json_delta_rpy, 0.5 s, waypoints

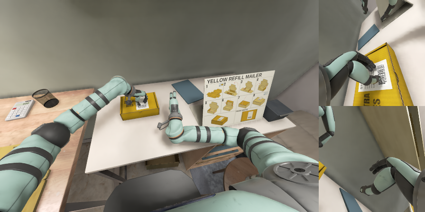R 492 -179 146, 84 -27 -47, 47 -8 88, 49, tips 13 8 104, 18 70 105, 3 70 105. L 552 -11 89, 1 0 -100, -45 89 0, 23, tips 13 -22 104, 18 -57 105, 3 -57 105. Base. Head -12 46. Camera 105 -18 574, 63 -14 -76, -21 -98 1

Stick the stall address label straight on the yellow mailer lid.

{"right": {"position": {"x": 0.4, "y": 0.7, "z": 0.0}, "rotation": {"roll": 0.0, "pitch": -0.1, "yaw": 0.8}, "thumb": {"thumb_x": 0.1, "thumb_y": -0.3, "thumb_z": 0.0}, "middle": {"middle_x": 0.1, "middle_y": -0.6, "middle_z": 0.0}}, "left": {"position": {"x": -10.2, "y": 0.1, "z": -12.0}, "rotation": {"roll": -0.3, "pitch": 0.7, "yaw": 0.4}, "thumb": {"thumb_x": -0.6, "thumb_y": 0.5, "thumb_z": 0.0}, "index": {"index_x": -0.4, "index_y": -0.8, "index_z": 0.4}, "middle": {"middle_x": 0.0, "middle_y": -0.8, "middle_z": 0.2}}, "base": {"forward": -0.2, "left": 0.2, "turn_left": 0.0}, "head": {"pan": 0.1, "tilt": 0.0}}
